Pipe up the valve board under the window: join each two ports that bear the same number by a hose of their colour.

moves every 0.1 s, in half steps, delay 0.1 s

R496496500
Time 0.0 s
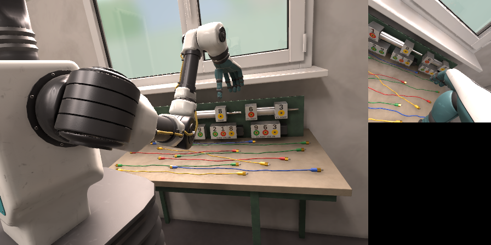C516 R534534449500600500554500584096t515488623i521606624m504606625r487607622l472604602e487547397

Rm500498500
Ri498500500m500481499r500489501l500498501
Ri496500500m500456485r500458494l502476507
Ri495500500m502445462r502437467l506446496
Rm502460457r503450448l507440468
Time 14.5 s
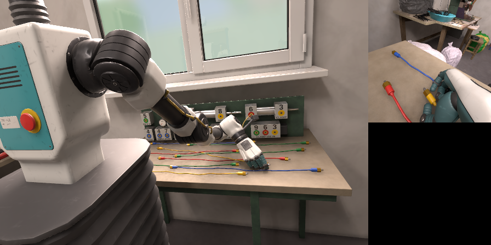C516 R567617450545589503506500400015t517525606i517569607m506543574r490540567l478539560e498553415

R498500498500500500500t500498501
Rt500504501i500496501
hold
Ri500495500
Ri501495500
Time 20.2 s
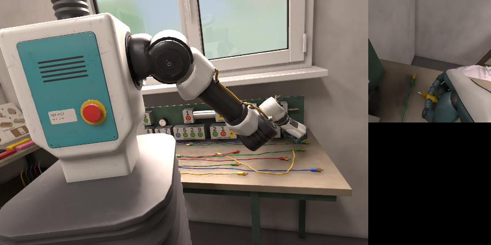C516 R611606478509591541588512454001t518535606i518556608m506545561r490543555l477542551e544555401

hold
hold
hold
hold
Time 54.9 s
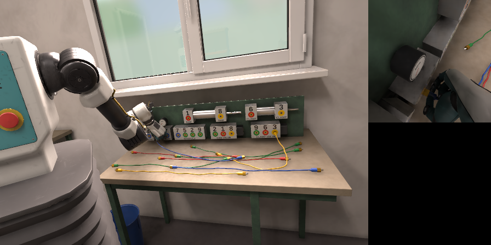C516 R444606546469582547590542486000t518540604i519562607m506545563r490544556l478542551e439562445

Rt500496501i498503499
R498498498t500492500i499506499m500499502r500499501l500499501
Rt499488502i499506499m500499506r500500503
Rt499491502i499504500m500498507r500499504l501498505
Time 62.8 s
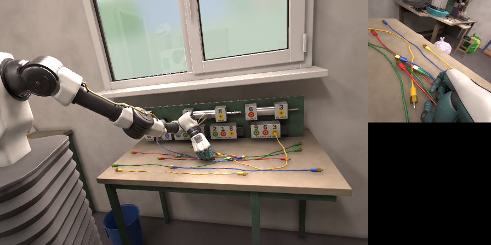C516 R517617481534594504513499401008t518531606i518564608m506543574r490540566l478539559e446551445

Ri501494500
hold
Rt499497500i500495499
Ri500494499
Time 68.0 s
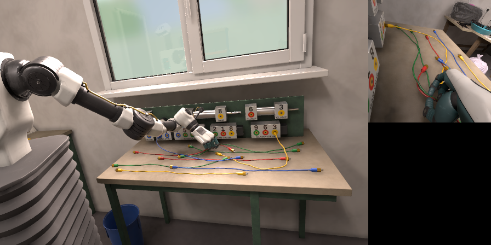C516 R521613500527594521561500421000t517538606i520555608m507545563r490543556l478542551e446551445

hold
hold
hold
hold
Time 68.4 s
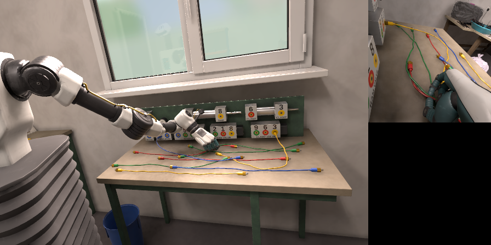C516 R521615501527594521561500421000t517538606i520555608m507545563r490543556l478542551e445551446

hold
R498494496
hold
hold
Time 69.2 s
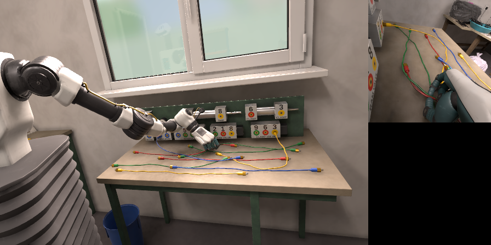C516 R521613500527594521559501419000t517538606i520555608m507545563r490543556l478542551e446551445

R494448494510522506500
R494456492512528507500
R494472490512532505500
R495486488512534505500
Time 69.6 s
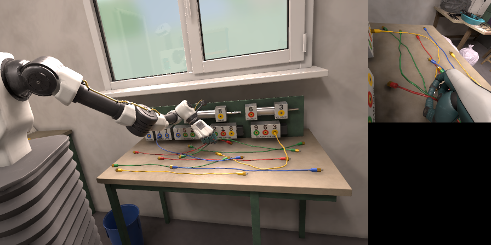C516 R520604500527593523546509412000t517538606i520555608m507545563r490543556l478542551e451547443

R495494488512536505500
R495498488512534503500
R493504488512534503500
R493512486510530502500
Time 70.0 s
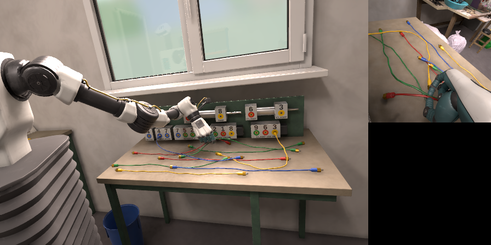C516 R520603498530592524524517404000t517538606i520555608m507545563r490543556l478542551e452545445

R495520488506520502500
R494530492
R496534494502502500500
R496532494
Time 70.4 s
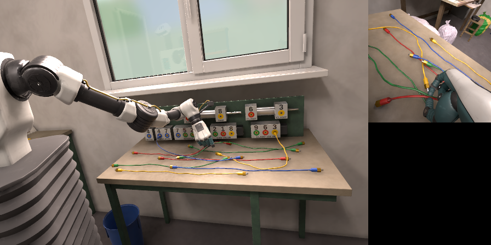C516 R519607496532592524509522403000t517538606i520555608m507545563r490543556l478542551e450545448

R496526494
R496518494
R496506496
hold
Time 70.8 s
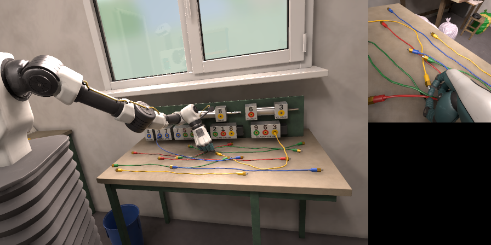C516 R519613496532591524509523403000t517538606i520555608m507545563r490543556l478542551e448546451

hold
hold
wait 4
Rt502507496i501493496m500500501
Rt501500498i499501498m500499505r500499504l501499503
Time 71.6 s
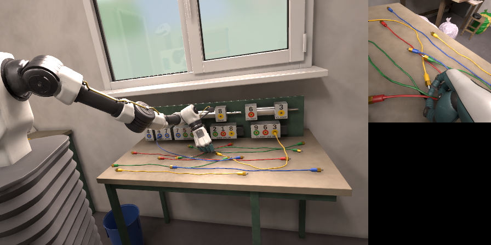C516 R519614496533591524509522403000t517538606i520555608m507545563r490543556l478542551e447546451

Rt501492501i498509500m500499509
R496496496t500489501i497512500m500501507r500498507l501498507
Rt500489502i498511501m500500506
Rt500495500i499505500m500499504r500499505l500499504
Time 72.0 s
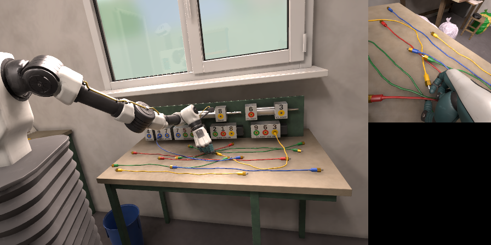C516 R519614495533591524509522403011t517529606i518565607m507545571r490541562l479540557e447546451

Ri500501500r500500502
Rr500500502l500500501
hold
hold
R496488496
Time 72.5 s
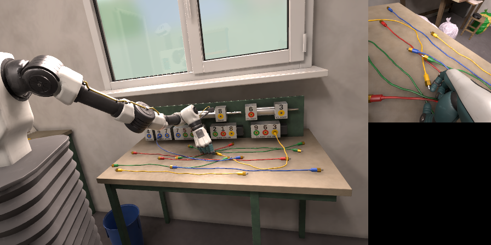C516 R519614495533591524509522403014t518526606i517568607m507543574r490540566l479539560e447546450

R496478496
R500466494
R506456490
R513452485
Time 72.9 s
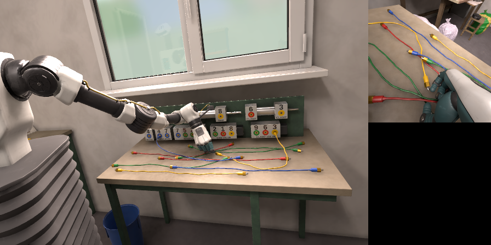C516 R519611495533591524509522403014t518526606i517568607m507543574r490540566l479539560e449546448

R513458485
R509472488
R502484492
hold
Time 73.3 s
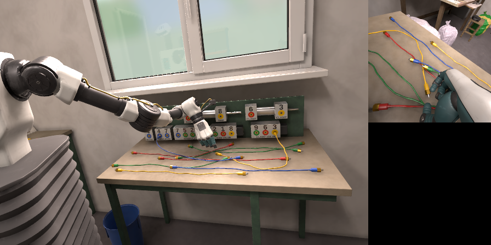C516 R522604493533591524509523403014t518526606i517568607m507543574r490540566l479539560e454544443

hold
hold
R509500478494500498500
R520506455490502496500
R531512429484504491500
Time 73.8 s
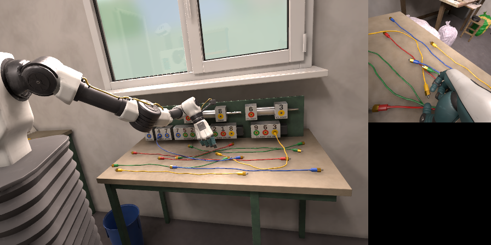C516 R522604492533592523509521403014t518526606i517568607m507543574r490540566l479539560e455543442

R540512414482506489500
R542508406481506487500
R542504406479504487500
R533498421482502489500
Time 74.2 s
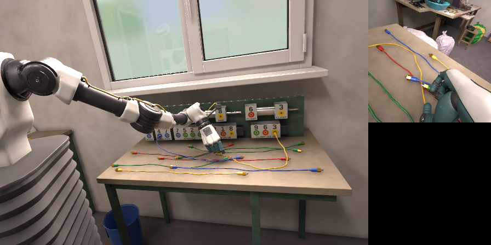C516 R530608476539591512507510401014t518526606i517568607m507543574r490540566l479539560e457544437

R525496441486502491500
R511494466
hold
hold
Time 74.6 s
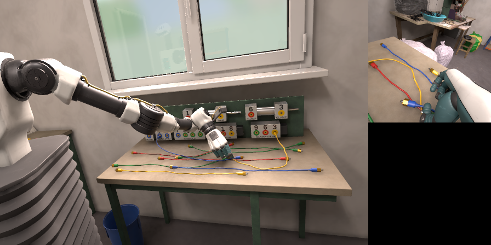C516 R537608464544590503506500400014t518526606i517568607m507543574r490540566l479539560e459544433

hold
hold
hold
R494496498
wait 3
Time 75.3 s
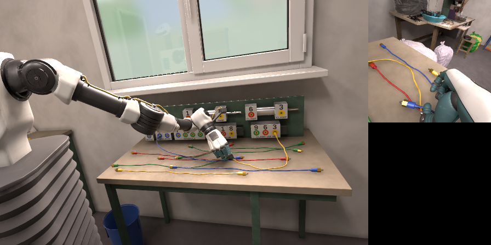C516 R536608464545590502506500400014t518526606i517568607m507543574r490540566l479539560e459543432

B499498502
B495492508
B489484516
B486478521
B485477522
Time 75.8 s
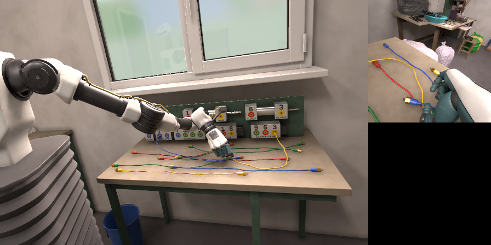C516 R537608467545589503508500400014t518526606i517568607m507543574r490540566l479539560e461544433

B488481519
B492489512
hold
hold
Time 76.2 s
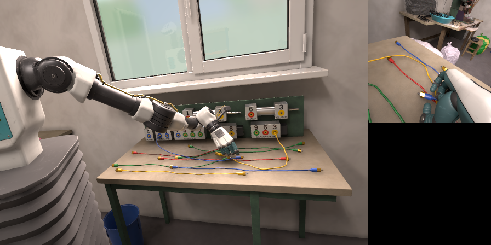C516 R544609473544590506513500401014t518526606i517568607m507543574r490540566l479539560e468543435

hold
hold
hold
hold
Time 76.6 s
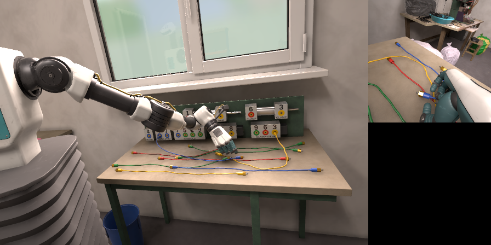C516 R542608473544589506514500401014t518526606i517568607m507543574r490540566l479539560e468543435

hold
hold
hold
R500504490500496500500
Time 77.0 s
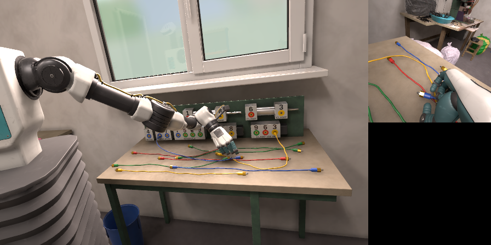C516 R543608473544590506514500401014t518526606i517568607m507543574r490540566l479539560e468544435

R505514482500492500500
R507524476500490498500
R507526478500490498500
R505526482500492498500
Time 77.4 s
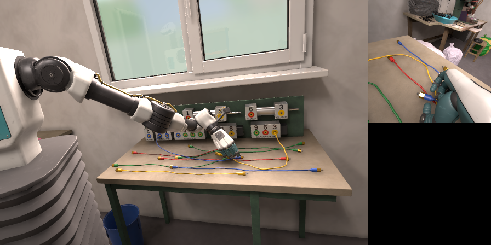C516 R544611471544589508518500402014t518526606i517568607m507543574r490540566l479539560e469544433

R500522490
R498516496
R496510498
hold
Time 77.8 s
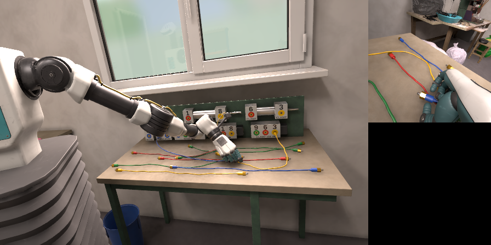C516 R545617469544589509521499402014t518526606i517568607m507543574r490540566l479539560e466547433

hold
R496498498
Rr499500500
Rt499500501m499501500
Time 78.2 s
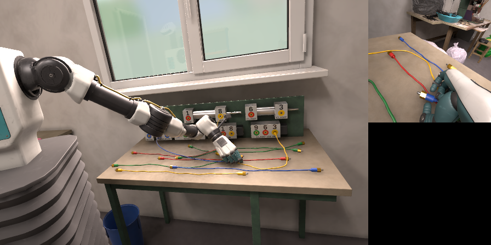C516 R545617469545589509521500402014t518526606i517568607m507543574r490540566l479539560e466547434

Rt500504500i501495500
hold
Rt500504500i500495500r501500500
Ri500495500
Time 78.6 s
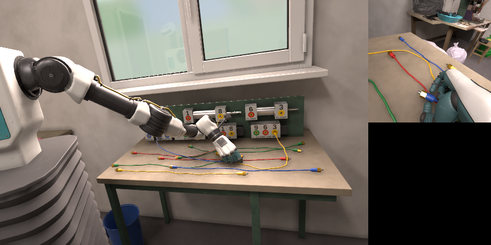C516 R545617469545589509521500402010t518529606i518564608m506544574r489540566l479539560e466547434

Rt499502500i500495500
Rt499498500i500495500
Rt499497500i500495500
Ri501495500
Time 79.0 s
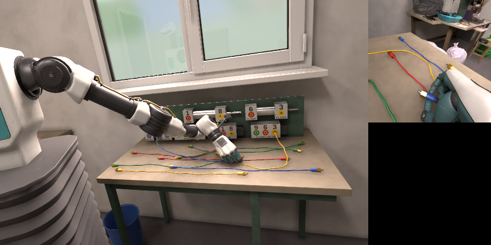C516 R545617469545589509521499402006t518531606i518560608m506544574r491540566l479539560e466547434

Ri501495500
Ri501495500
Ri500495500
Rt500504500i500496498
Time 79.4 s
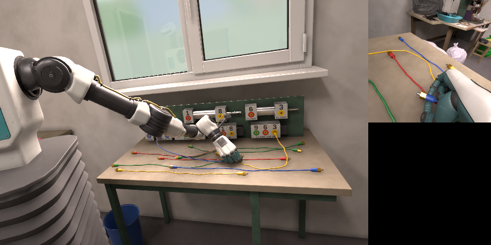C516 R545617469545589509521499402006t517529606i519555608m506544574r491540566l479539560e466547434

Rt501513495i502489492m501500497r500500498l500500498
Rt502522490i504482486r500500497
Rt503522488i505479484m500500497l501500497
Rt502521488m500500497r500500497
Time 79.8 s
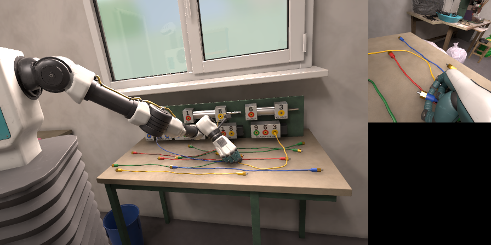C516 R545617469545589509521500402001t518533605i519553607m506544572r491540564l479539558e466547434

Rt502517491i504484489m500500497r500500497l501501497
Rm500500497
Rt502520488i504482485m500500497r499500497l500500498
R496498498t503522485i505480482m500500497l500500498
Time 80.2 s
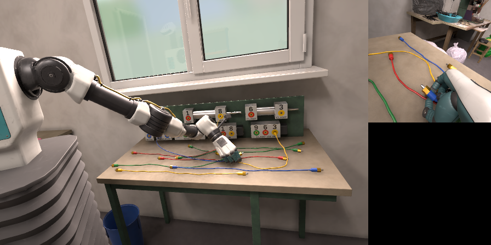C516 R545617469545589509521499402000t518536606i520549607m506545568r491540561l479540555e466547434

Rm500500497r500501497l500500498
R496496498t504525482i506477479m500500497l500501498
R500486496t504528480i506476476r500501498
R500472496t504528478i506476475r499501499l500501499
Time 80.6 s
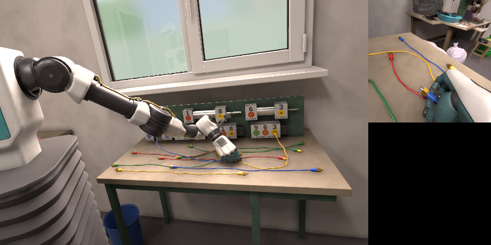C516 R545617469545589509521499402000t518536606i520549608m507545564r490541558l479540552e466547434

R492452502500498500500t504527479i506477476r499501499l500501499
R469442513498492504500t503524483i505479480m500501498r500501498l500501498
R433446529491480512500t502520487i504482484
R400458542487472517500r500501499l500501499
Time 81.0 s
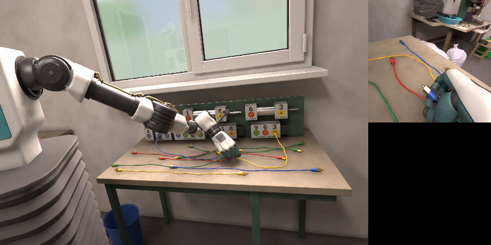C516 R544611470544589510523499403000t518537607i520549608m507545562r490542556l478542551e472542427

R380476549489466518500t503522484i505480481r499502500
R372488550495466518500t504525482i506478479m500500501
R370496550501470518500t504527479i506477476r500501500
R372498548505474516500t505529476i507475473l500499501
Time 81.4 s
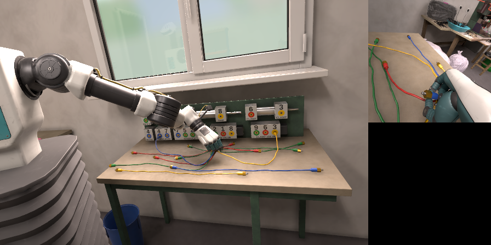C516 R522606479532594512543497410000t518537607i519549609m507546561r490543555l478543550e476537422

R370498552511476517500
R371496554515478517500m500499501
R373492557521482517500l501500500
R375490559523484517500
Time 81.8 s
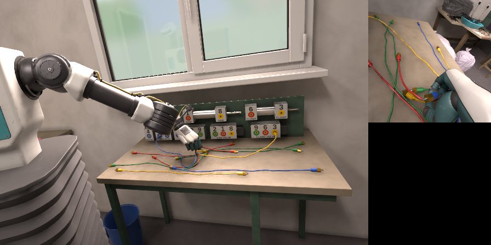C516 R500606488521596520556505417000t518538607i519549609m507546562r490543555l478542551e472543421

R379486561525486517500t504526480i506477477m500500499
R383484565525486517500t503522484i505480481m500501498r500501499l500501499
R387480569527484517500t502518487i504483485r500501498
R389478573527482517500t502516490i503486488r500500499
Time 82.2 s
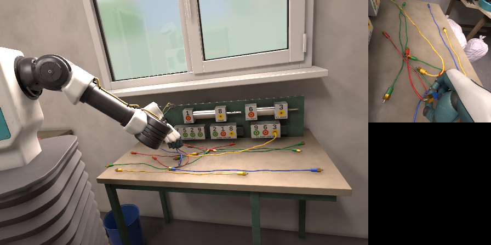C516 R473604502505592538563527427000t518537607i519549609m507545562r490544555l478542550e462555422

R393474575525478515500m500500501
R394474579524476511500t502516490r500500501l501499501
R396478584522472507500
R398490588518468503500
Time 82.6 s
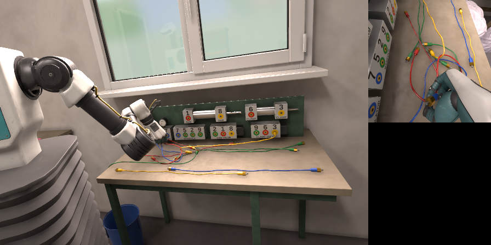C516 R454600515491585552568543440000t518537607i520549609m507546561r490544554l478543550e445566429

R402510588510460496500
R408528584502458490500t502519487i504483485m500499501r499499500
R427542561497462488500t503521485i505481483
R448544536492472490500t503524482i505479480
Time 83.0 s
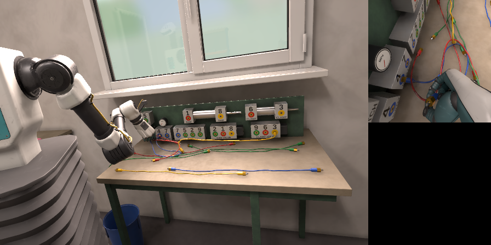C516 R432601534477580555581548465000t518537607i520549609m507545562r490544555l478542550e422571439

R475528511494484494500t504526480i506477477
Rt505528477i507476474
Rt504525481i506478478m500501499r500501500
Rt503521485i505481483m500501498r500501498l500501499
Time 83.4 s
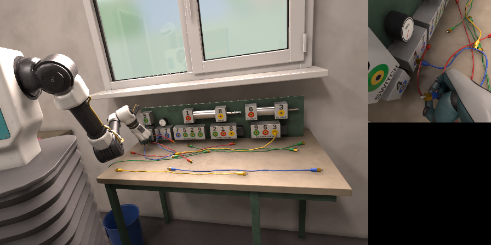C516 R425607539473583548587542475000t518537607i519549609m507545563r489543555l478542551e414571443

R500498498t502517489i504485487
Rt502516490i503486488r500500499
Rm500500501r500500501l500500501
hold
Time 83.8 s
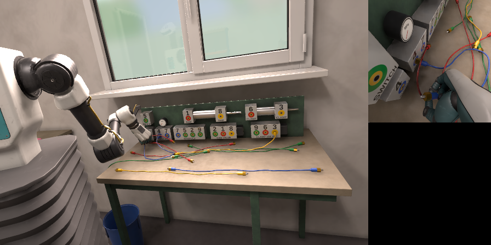C516 R425607539473583548587543475000t517537607i519549609m507546561r490544554l478543549e414571443

Rl501499501
Ri503486488
hold
hold
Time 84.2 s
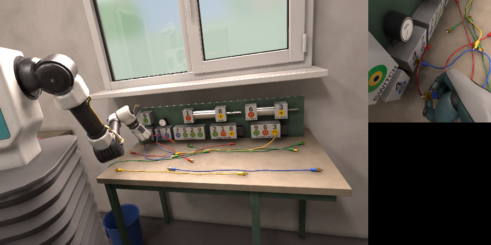C516 R425607539473583549587543475000t518537607i520549609m507546562r490544555l478542551e414571443

hold
hold
Rm500499501
hold
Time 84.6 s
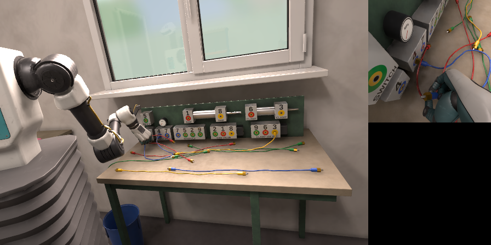C516 R425607539473583549587543475000t518537607i520549609m507546562r490544555l478542551e414571443

hold
hold
hold
hold
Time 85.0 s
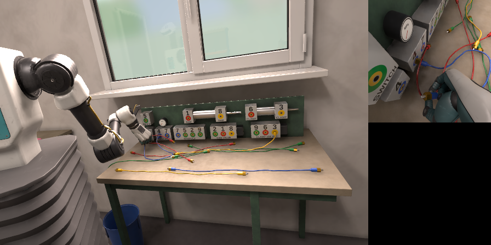C516 R425607539473583549587543475000t518537607i520549609m507545562r490544555l478542551e414571443

hold
hold
hold
hold
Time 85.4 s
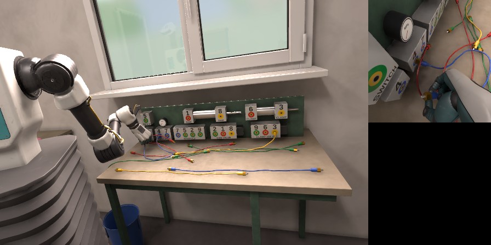C516 R425607539473583549587543475000t518537607i520549609m507545562r490544555l478542551e414571443

R498496494499496488500
R497496488497492476500
R493496482496486464500
R493498480496484456500
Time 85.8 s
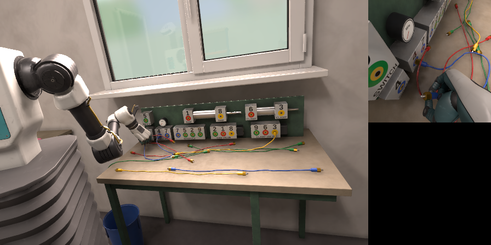C516 R425607538478586547590536476000t518537607i520549609m507545562r490544555l478542551e411572442

R491504478494482452500t502517489i504485487
R493512480496484456500t503520486i505482484
R495522484497488470500t503523484i505480481
R498530490499494484500t502519487i504483485m500501499
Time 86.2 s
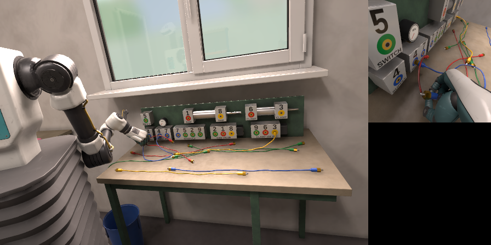C516 R425608534500591542599507486000t517537607i519549609m507545563r490544555l478542551e403574437

R498532496t502516490i504486488
R498528500
R498520498m500500501
R498514498
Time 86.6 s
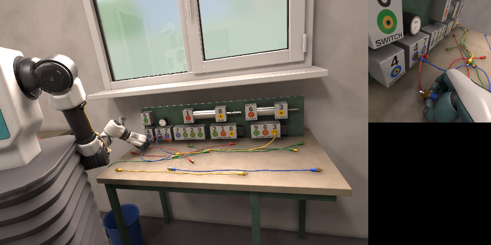C516 R425615533505591542599500489000t517537607i519549609m507546562r490544555l478542551e401574436

R500506498
hold
Rt502517489i504485487
hold
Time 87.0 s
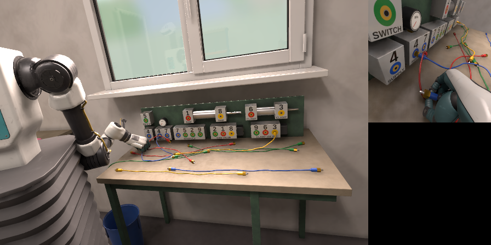C516 R425617533505591542599500489000t517537607i519549609m507545562r490544555l478542551e402574436

Rt502519488i504484486
Rt502518489i504485487r500499501l500500501
Rt501508494i501497493m500500503r500498504l501498502
Rt500495498i499512498m500497507r500498507l500499504
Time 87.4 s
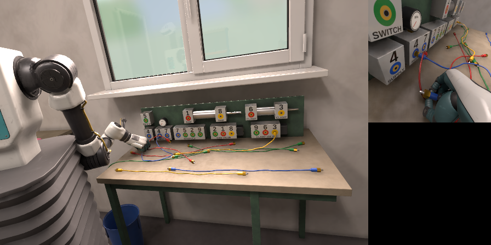C516 R425617533505591542599500489000t517537607i519549609m507545563r490543556l478542551e402574436

Rt500489501i498518500m500498510l501498505
Rt500486503i498518501m499499509
Rt500491501i499510501r500500502l500500502
Ri500502500r500500502l500500502
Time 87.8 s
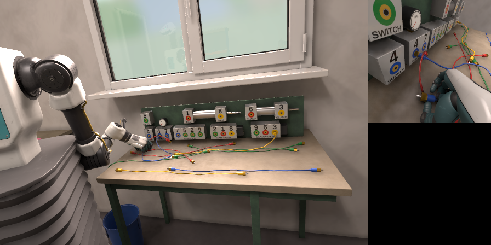C516 R425617533505591542599500489011t518528607i518566608m506543572r490541562l479539556e402574436

Ri500499500r500500502
R498494498t500501499
R498484498r500499501l501500502
R496474498t500502500r500499501
